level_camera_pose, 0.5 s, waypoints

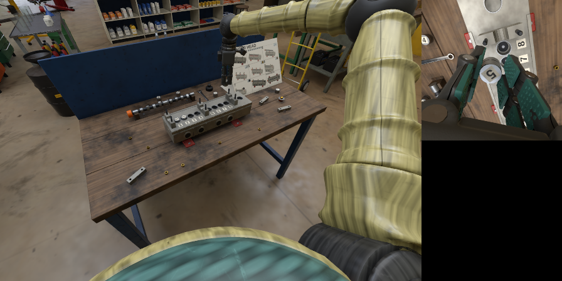R 80 443 843, 0 100 2, -4 2 -100, 28. Base. Camera 671, 0 73 68, 100 0 0
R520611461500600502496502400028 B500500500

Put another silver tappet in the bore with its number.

R500623442499600501548501412023
